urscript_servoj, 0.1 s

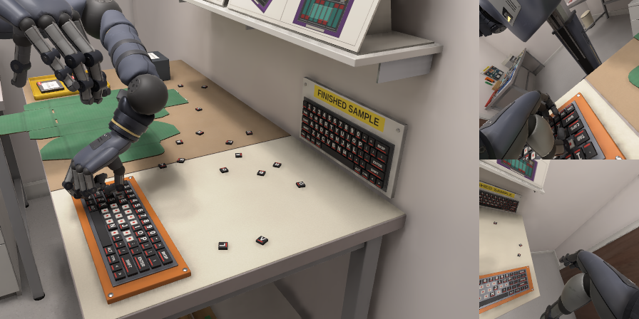R joints 110 13 -81 96 -106 97 -99, 517 34 312, 0 0 -100, 100 0 0, 96, tips 15 -12 123, 21 106 124, 4 106 125, -13 107 122, -28 104 102. L joints 80 57 -99 102 124 -72 -101, 405 202 19, 1 -11 -99, 68 73 -7, 15, tips 17 -25 107, 17 -68 108, 7 -43 74, -10 -40 66, -21 -39 60. Torso joints 679. Base. Camera 891 -382 485, -29 83 -47, 95 33 0
servoj([1.9141, 0.2333, -1.4095, 1.6822, -1.8547, 1.6882, -1.7335]) # right
rq_move(0) # right
set_thumb([0.015, -0.012, 0.123]) # right
set_index([0.021, 0.106, 0.124]) # right
set_middle([0.004, 0.106, 0.125]) # right
set_ring([-0.013, 0.107, 0.122]) # right
set_little([-0.028, 0.104, 0.102]) # right
servoj([1.4034, 0.9918, -1.7281, 1.7725, 2.1693, -1.2648, -1.7639]) # left
rq_move(215) # left
set_thumb([0.017, -0.025, 0.107]) # left
set_index([0.017, -0.068, 0.108]) # left
set_middle([0.007, -0.043, 0.074]) # left
set_ring([-0.010, -0.040, 0.066]) # left
set_little([-0.021, -0.039, 0.060]) # left
set_torso([0.679])
set_base([0.000, 0.000, 0.0000])

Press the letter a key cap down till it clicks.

servoj([1.4360, 1.0182, -1.7185, 1.7938, 2.1570, -1.2818, -1.7079]) # left
rq_move(213) # left
set_thumb([0.018, -0.025, 0.107]) # left
set_index([0.016, -0.067, 0.108]) # left
set_little([-0.022, -0.039, 0.059]) # left
set_base([0.000, 0.000, -0.0001])
